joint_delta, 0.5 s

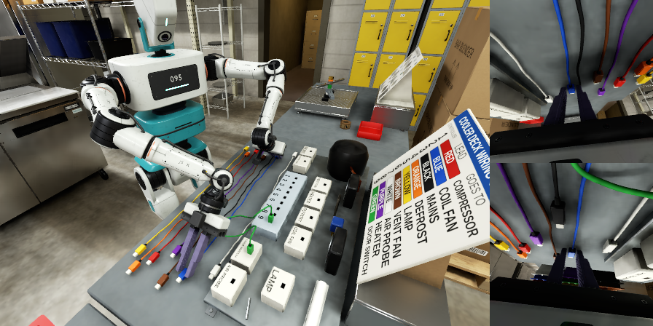R joints 89 16 -124 65 69 -87 -45, 586 -316 18, 15 -69 -71, 98 21 0, 23. L joints 92 23 -125 91 87 -101 -6, 405 303 20, -21 68 -70, -96 -29 0, 23. Torso joints 387. Base. Camera 971 -449 599, -60 58 -55, 71 71 -3

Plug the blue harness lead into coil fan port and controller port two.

R510507507512504494511477 L507510506512502503514477
